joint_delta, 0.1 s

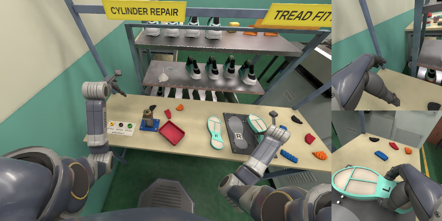R joints 32 20 9 83 -18 -62 61, 474 -553 886, 43 0 -90, -1 -100 -1, 50, tips 15 14 125, 23 80 125, 6 78 125, -10 43 56, -22 42 51. L joints 36 30 -23 108 3 -79 44, 570 333 1081, 48 -19 -86, -68 -70 -23, 96, tips 15 12 123, 21 -106 124, 4 -106 125, -13 -107 122, -28 -104 102. Torso joints 651. Base. Camera 108 8 1506, 61 7 -79, 12 -99 0

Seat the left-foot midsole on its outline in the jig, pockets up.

R503493502483500528498485t502532492i499482497m500483495r500500500l501499501 B500500500
